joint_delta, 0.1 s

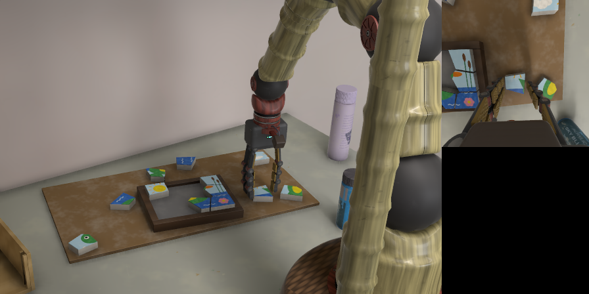R joints 27 19 51 74 0 35 -4, 549 -259 46, 0 -1 -100, -38 -93 1, 55. Torso joints 360. Camera -343 728 851, 64 -61 -47, -67 -74 4

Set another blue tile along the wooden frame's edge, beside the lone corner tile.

R500502502500500494500500
